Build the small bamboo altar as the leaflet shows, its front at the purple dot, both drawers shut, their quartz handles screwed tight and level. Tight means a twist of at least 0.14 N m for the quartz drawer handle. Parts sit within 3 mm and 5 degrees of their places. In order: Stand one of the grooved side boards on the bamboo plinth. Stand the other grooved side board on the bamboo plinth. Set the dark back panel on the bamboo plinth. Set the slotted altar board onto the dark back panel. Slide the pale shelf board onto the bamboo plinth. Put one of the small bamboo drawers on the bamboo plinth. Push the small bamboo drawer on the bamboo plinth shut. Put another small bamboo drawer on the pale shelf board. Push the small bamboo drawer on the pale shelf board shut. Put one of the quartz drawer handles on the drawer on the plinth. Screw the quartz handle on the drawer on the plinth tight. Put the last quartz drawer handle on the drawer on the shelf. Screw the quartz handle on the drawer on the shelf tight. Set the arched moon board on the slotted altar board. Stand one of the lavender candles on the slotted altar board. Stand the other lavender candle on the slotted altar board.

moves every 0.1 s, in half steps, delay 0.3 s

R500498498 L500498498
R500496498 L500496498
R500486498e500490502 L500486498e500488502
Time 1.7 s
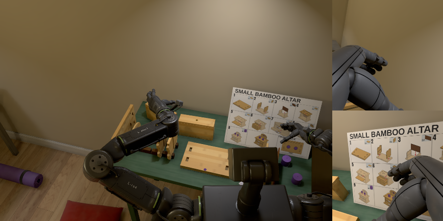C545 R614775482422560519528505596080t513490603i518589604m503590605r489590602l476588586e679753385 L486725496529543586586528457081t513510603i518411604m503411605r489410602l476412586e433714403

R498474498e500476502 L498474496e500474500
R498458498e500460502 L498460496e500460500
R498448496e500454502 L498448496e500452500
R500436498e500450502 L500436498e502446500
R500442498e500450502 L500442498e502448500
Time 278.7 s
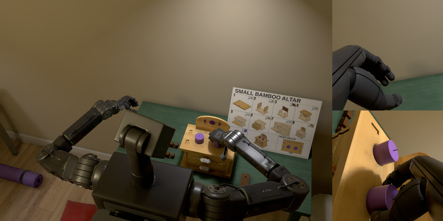C545 R544793487519592535426489567040t512512604i517564605m503566605r489561602l477561592e593749394 L449771529561578514491525404022t513478605i518444606m504444606r489443602l477441592e370758445

R496464489501502502500t501491500i500509500m500509500r500513500
R495454487501504502500t501494500m500506500
R495452487
R494466490l500502500
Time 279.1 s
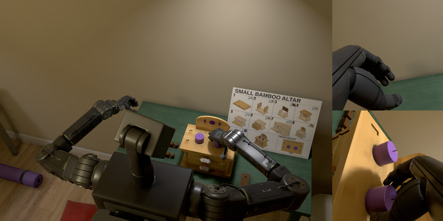C545 R544790486518592536427489567056t512505604i517572605m503574605r489572602l477573592e594748393 L449771529561578514491525404022t513478605i518444606m504444606r489443602l477441592e370758445

hold
Rl500502499
hold
Rl500501500
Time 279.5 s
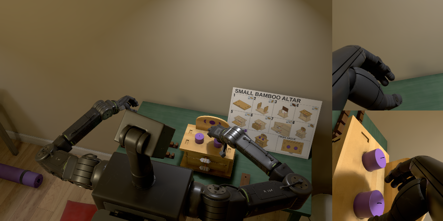C545 R543784484519592535427489568058t513504604i517574605m503575605r489575602l477576592e595746393 L449771529561578514491525404022t513478605i518444606m504444606r489443602l477441592e370758445

Rl500499501
Rl500499501
R504496495l500499500 Lt500504500i500495500m500495500r500496500l500496500
R512490488l500501500 Lt500510500i500490500m500489500r500490500l500490500
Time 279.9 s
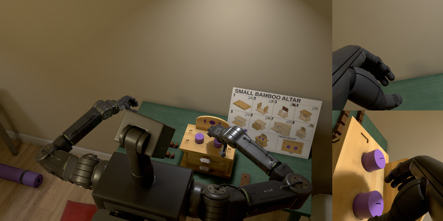C545 R543784484519592535427489568058t513504604i517574605m503575605r489575602l477576591e595746393 L449771529561578514491525404022t513478605i518444606m504444606r489443602l477441592e370758445

R527480479 Lt500515500i500485500m500485500r500487501l500485500
R542474468 Lt500517500i500483500m500483500r500485501l500485498
R558474456t500498500i500503500m500502500r500502500l500503499 Lt500518500i500482500m500482500r500482500l500486496
R576482448l500503499 Lt500515500i500489500m500486500r500485499l499490496
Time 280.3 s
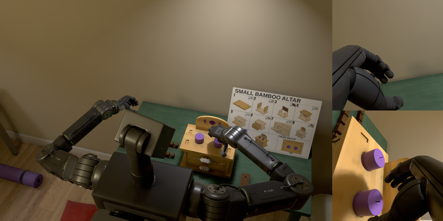C545 R546782482519592535427489568058t513504604i517574605m503575605r489575602l477575592e596745390 L449772529561578514491525404046t512490605i518431606m504431606r489432603l477428592e370758445

R593490440t500496500i500504500m500504500r500504500l500504498 Li500492499l499493497
R601496435
R606498435500500500500t500496500i500504500m500504500r500504500l500504498
R606498435t500497500r500503500
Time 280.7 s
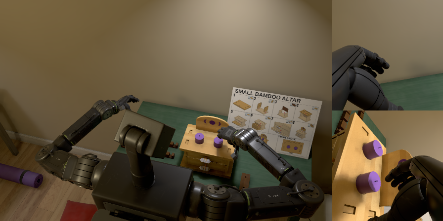C545 R558780475519592536427488568063t513502604i517577605m503577605r489577602l477578591e600738377 L449771529561578514491525404078t512506605i518417606m504416606r489415602l477417588e370758445

R606498435t500496500i500504500m500504500r500504500l499506498
R604498436t500497500i500503500r500503500
R597500440t500496500i500504500m500504500r500504500l499505497
R585500447
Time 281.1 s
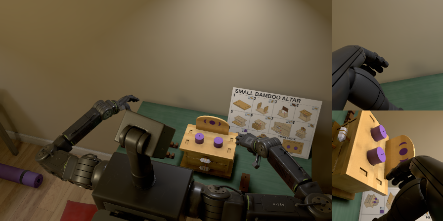C545 R577779463518592536427488568071t512497604i517581605m503581605r489582602l478580590e600730361 L449771529561578514491525404080t512507604i518414605m504415606r489414602l476415587e370758445

R566500459l500502499
R545498471
R527498482
R511498491
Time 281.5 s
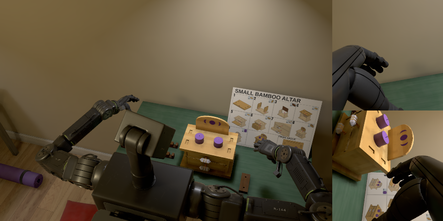C545 R592779454518592536427488567079t512493604i518585605m503585605r489585602l477585587e599724352 L449771529561578514491525404080t512507604i518414605m504415606r489414602l476415587e370758445

hold
hold
hold
hold
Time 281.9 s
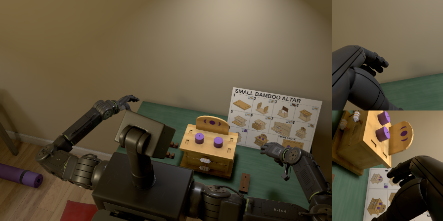C545 R596779452518592536427488568079t512493604i518585605m503585605r489586602l477585587e599723351 L449771529560578514491525404080t512507604i518414605m504415606r489414602l476415587e370758445

hold
hold
hold
hold
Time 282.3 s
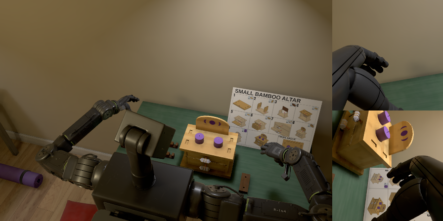C545 R596779452518592536427488568079t512493604i517585605m503585605r489586602l477585587e599723351 L449771529560578514491525404080t512507604i518414605m504415606r489414602l476415587e370758445

hold
hold
hold
